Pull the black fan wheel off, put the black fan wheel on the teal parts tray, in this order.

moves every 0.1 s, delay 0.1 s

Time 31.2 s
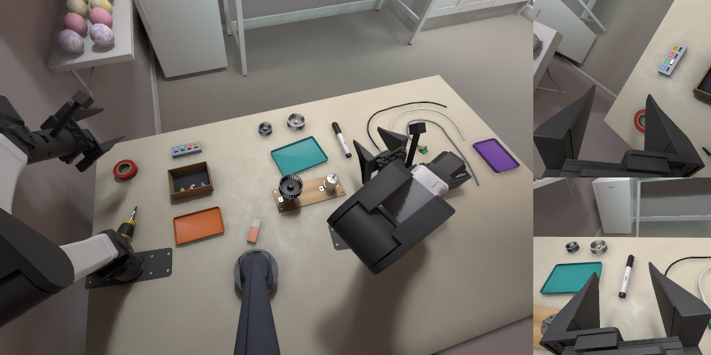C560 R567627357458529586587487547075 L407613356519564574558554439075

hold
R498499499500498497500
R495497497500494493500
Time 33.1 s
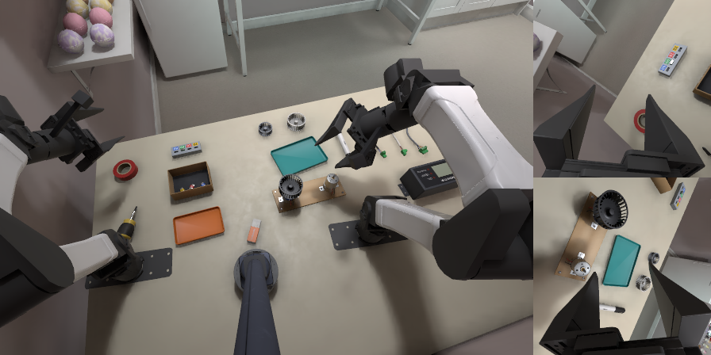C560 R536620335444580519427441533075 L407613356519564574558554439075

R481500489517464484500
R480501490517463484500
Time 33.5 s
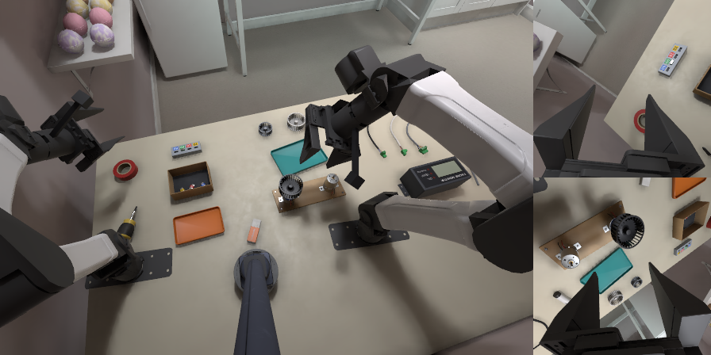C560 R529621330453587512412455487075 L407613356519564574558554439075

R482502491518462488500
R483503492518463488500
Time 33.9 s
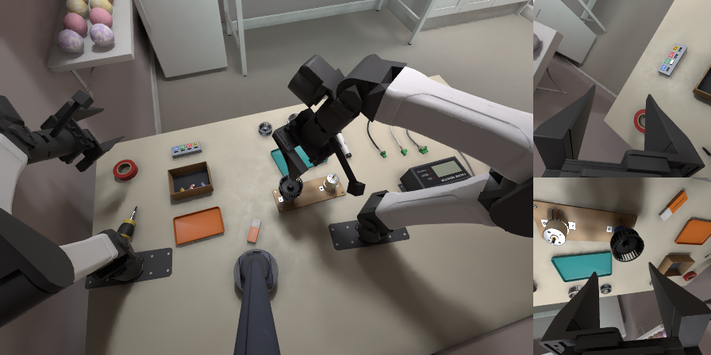C560 R522622326465593512430482431075 L407613356519564574558554439075

R490500496512475494500
R492500499509482496500
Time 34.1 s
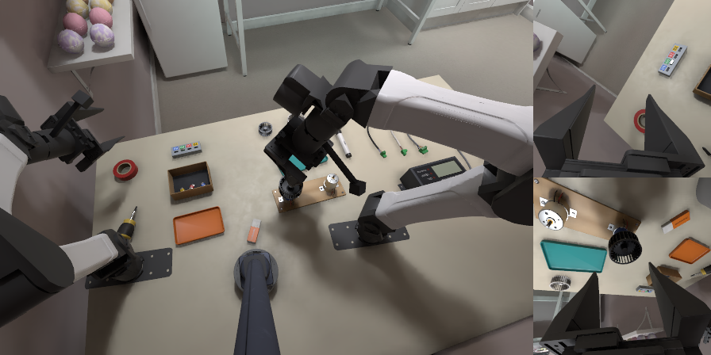C560 R520623324467594513445493417075 L407613356519564574558554439075

R494499500506489498500
hold
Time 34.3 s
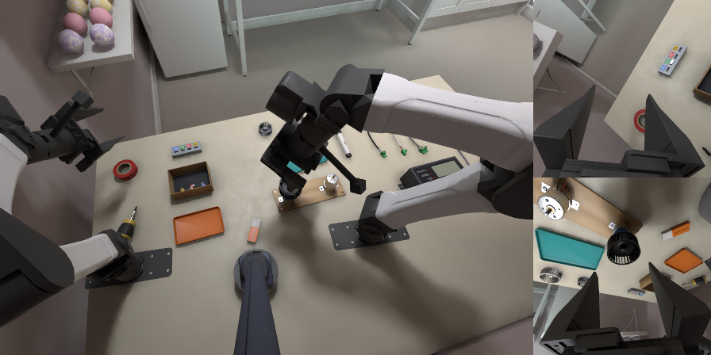C560 R519623324468594514454498411075 L407613356519564574558554439075

hold
hold
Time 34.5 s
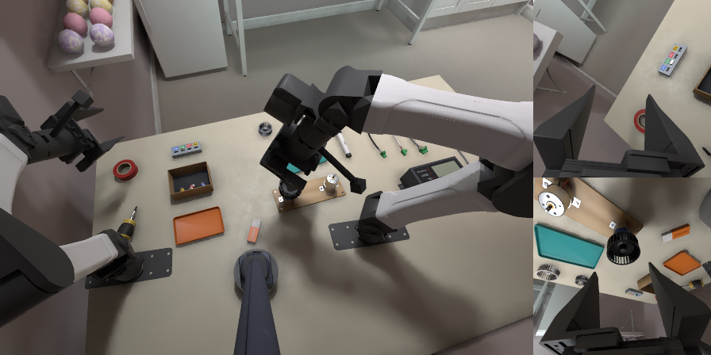C560 R519623324469594515456499410075 L407613356519564574558554439075

R492513502500499501500
R489529502
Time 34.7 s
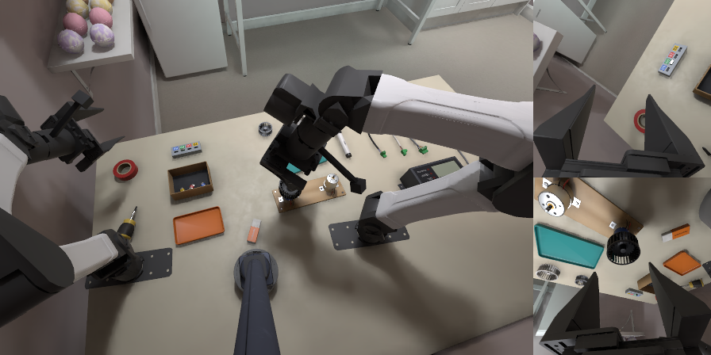C560 R519623324468594515456499410075 L407613356519564574558554439075

R492538501
R497535500499499499500
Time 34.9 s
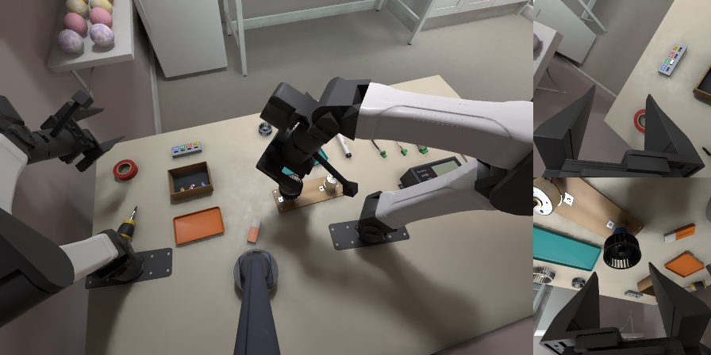C560 R516630324467593515456499410075 L407613356519564574558554439075

R498526500
R499519500
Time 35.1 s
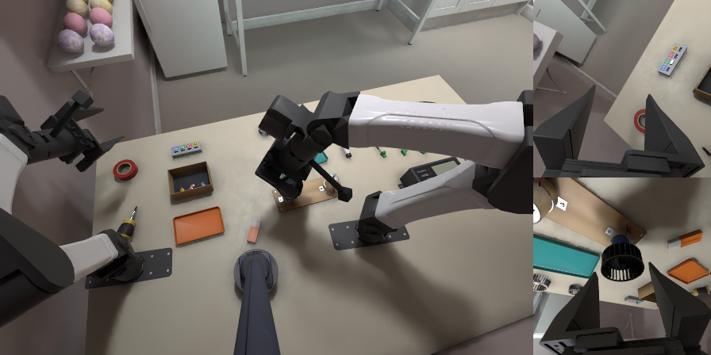C560 R515636324467593514457499410075 L407613356519564574558554439075

R500511499
hold
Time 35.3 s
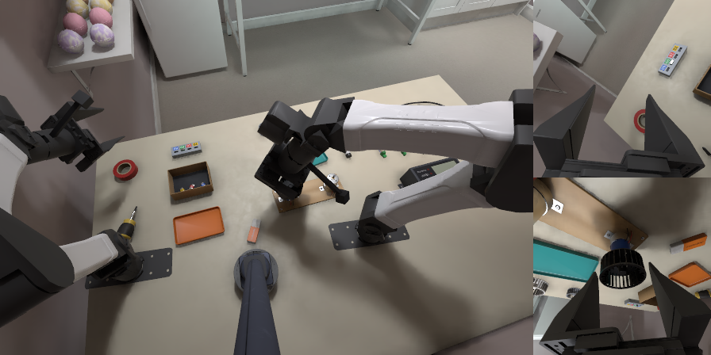C560 R515638325467593514457499410075 L407613356519564574558554439075

hold
R501503500500500500460
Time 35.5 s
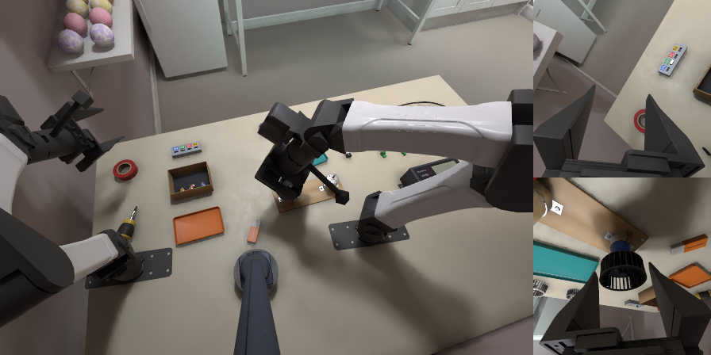C560 R515639324467594514457499410075 L407613356519564574558554439075

R501503499500500500460
R500502499499499500460
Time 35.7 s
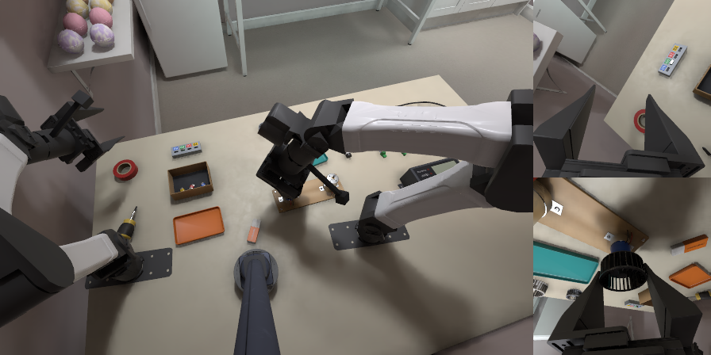C560 R515639324467593514457498410059 L407613356519564574558554439075

R501502500500500499490
R501502500500500499490
R501502500500500499490
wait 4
R501494500
R501485500
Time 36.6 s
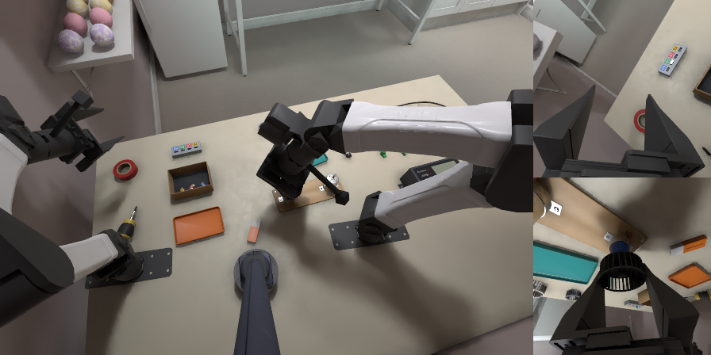C560 R515639324467593514457498410059 L407613356519564574558554439075

R500477500
R500469500
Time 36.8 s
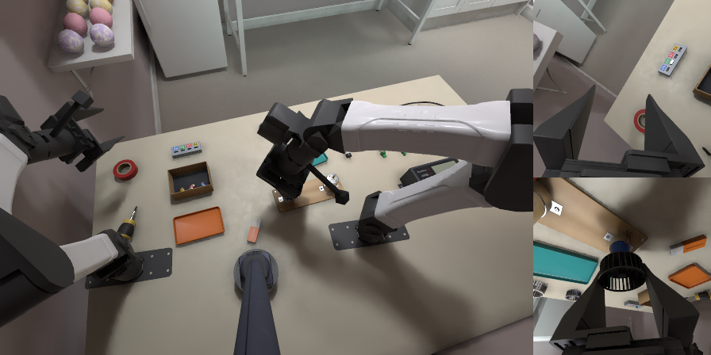C560 R515638324468594513457498410059 L407613356519564574558554439075

R500463500
R499454501
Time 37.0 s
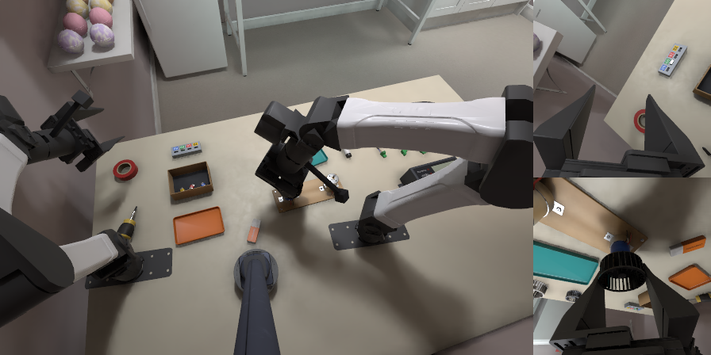C560 R516638324471595512457498410059 L407613356519564574558554439075

R499446501
R498440501
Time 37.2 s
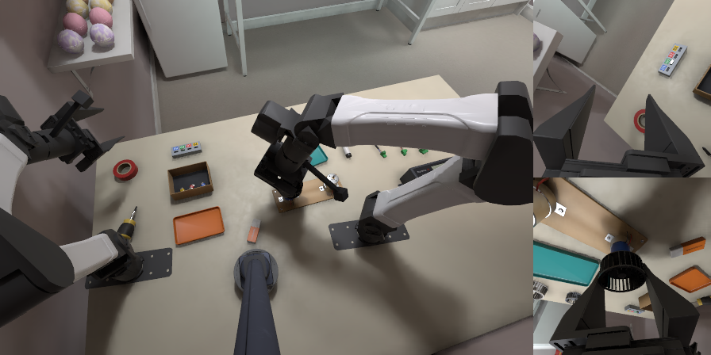C560 R516638324475596510457498410059 L407613356519564574558554439075

R500500500500500500500
hold
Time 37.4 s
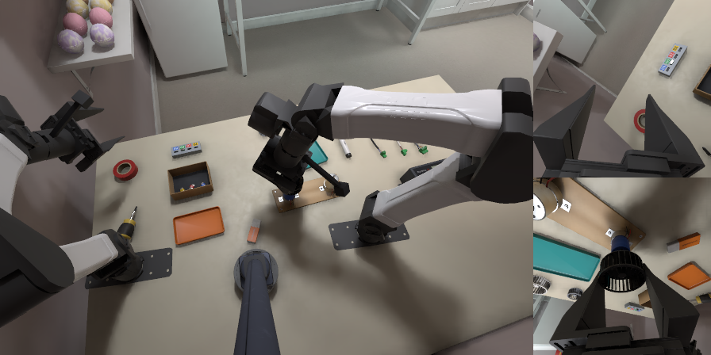C560 R514630325472595512457498410059 L407613356519564574558554439075

hold
hold
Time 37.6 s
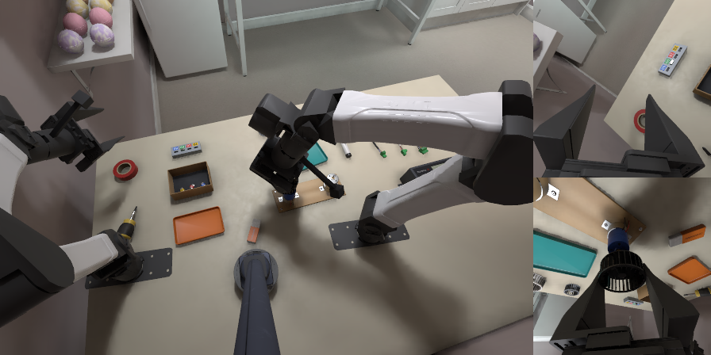C560 R512636326469594513457498410059 L407613356519564574558554439075

hold
R514496494
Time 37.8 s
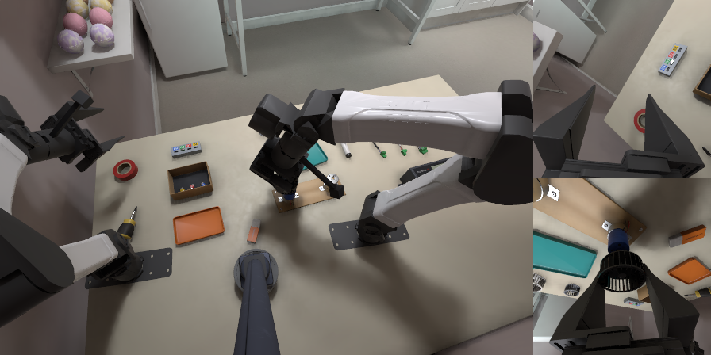C560 R512636326469594513457498410059 L407613356519564574558554439075

R516484498
R515477515498497495500
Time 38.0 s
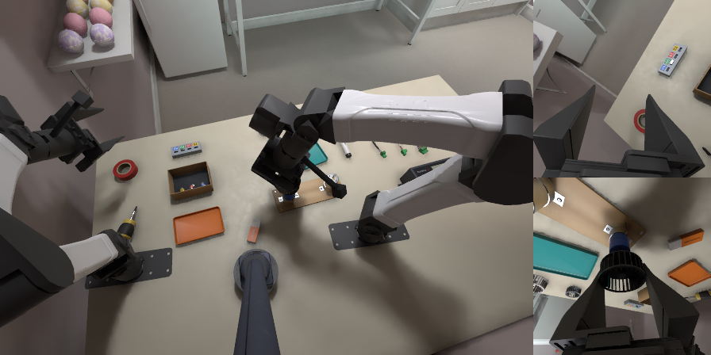C560 R515634325473596511457499410059 L407613356519564574558554439075

R513480534499495498500
R515492547499492500500
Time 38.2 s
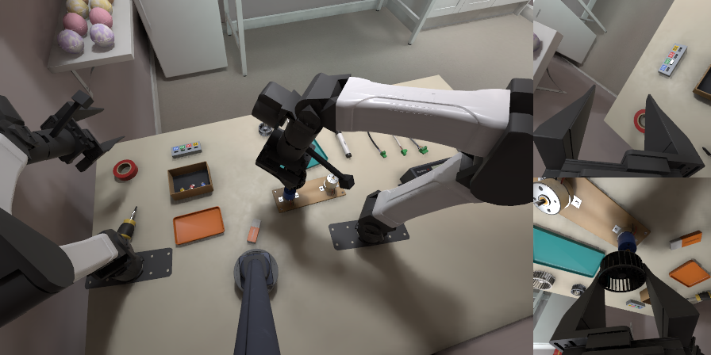C560 R517631327475596510458499409059 L407613356519564574558554439075

R516504551499491500500
R516515549499491499500
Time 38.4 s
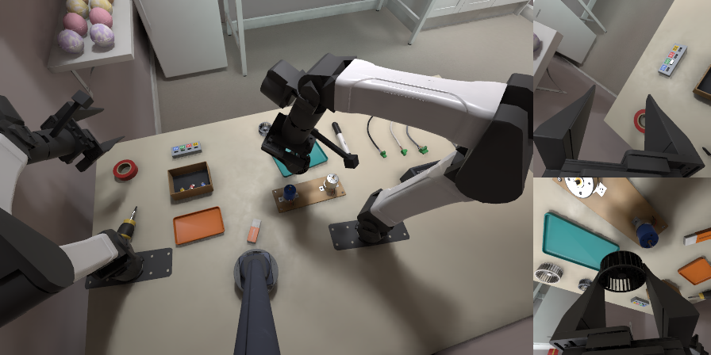C560 R521629339475597508464498407059 L407613356519564574558554439075

R514523546500492500500
R510528538500494501500
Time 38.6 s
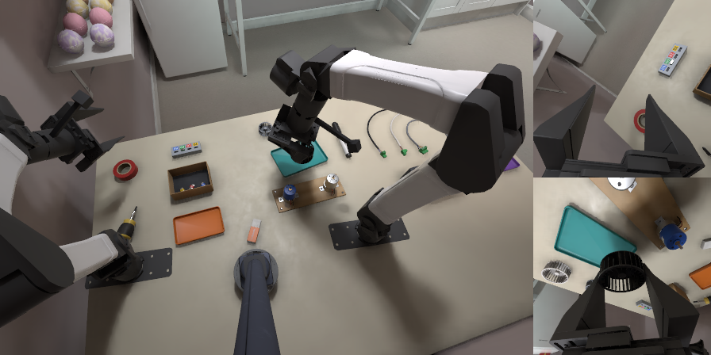C560 R524633348476597506470498405059 L407613356519564574558554439075

R507530528500496501500
R506529516
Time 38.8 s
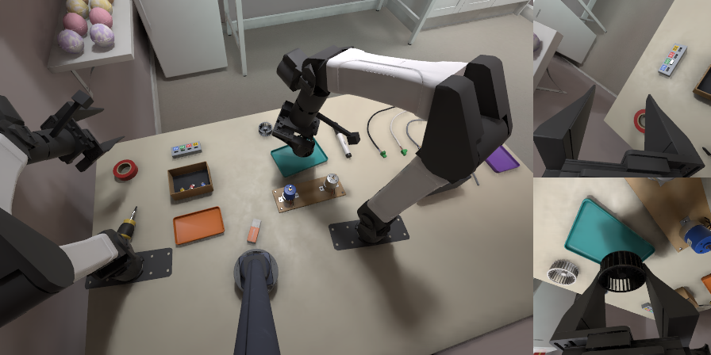C560 R526638356475597506473499404059 L407613356519564574558554439075

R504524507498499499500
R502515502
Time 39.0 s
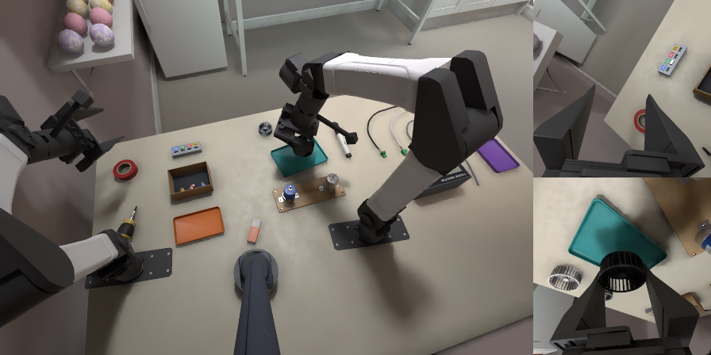C560 R527643358475597506474499403059 L407613356519564574558554439075

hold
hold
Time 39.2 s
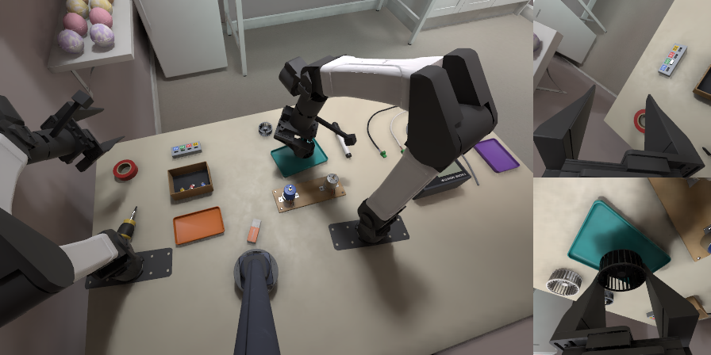C560 R527645359475597505474499403059 L407613356519564574558554439075

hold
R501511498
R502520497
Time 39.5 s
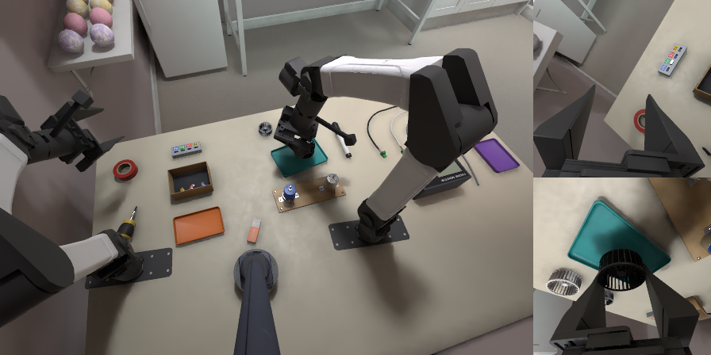C560 R527645359475597505474499403059 L407613356519564574558554439075

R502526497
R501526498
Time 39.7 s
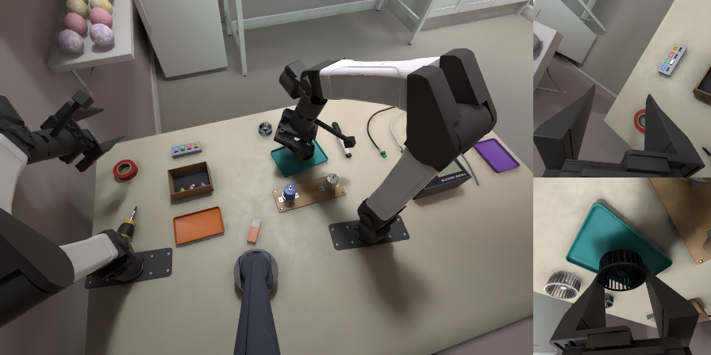C560 R527648358476597505474499403059 L407613356519564574558554439075

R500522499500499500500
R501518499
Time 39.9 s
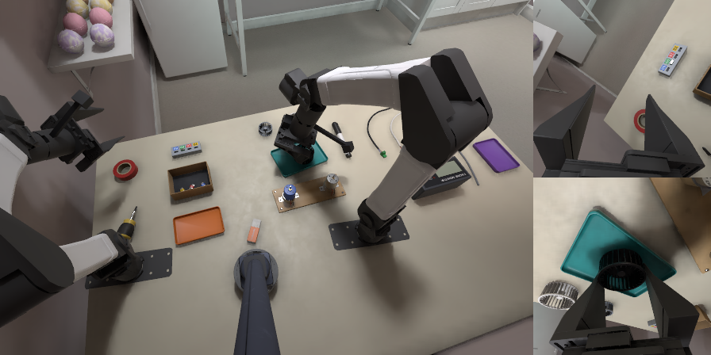C560 R527653358476597505474499403059 L407613356519564574558554439075

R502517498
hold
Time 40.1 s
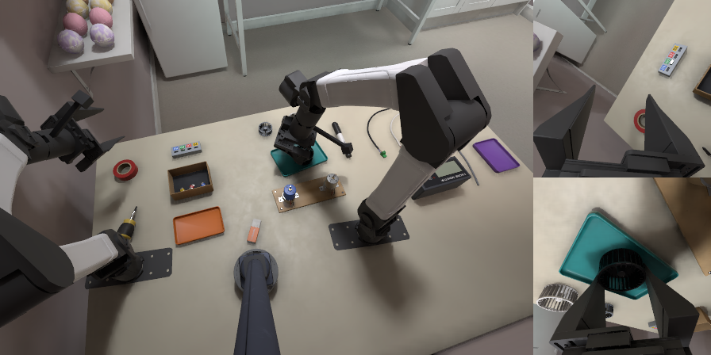C560 R527653359475597506474499403059 L407613356519564574558554439075

R502517498
hold
